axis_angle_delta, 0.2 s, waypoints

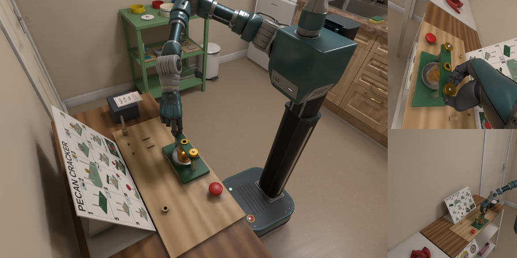R 500 -62 134, 1 1 -100, 34 94 1, 23, tips 15 26 125, 24 65 125, 6 65 126, -11 43 56, -22 42 51. Base. Camera 728 528 746, -32 -64 -70, -90 44 2

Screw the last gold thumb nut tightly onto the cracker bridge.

rotation: -0.03 -0.17 0.99 2.5; gripper: 2.5; thumb: 0.0 -0.1 0.0; index: 0.0 0.1 0.0; middle: 0.0 0.1 0.0; ring: 0.1 -0.1 0.0; little: 0.0 0.0 0.0
base: 0.0 0.0 0.0
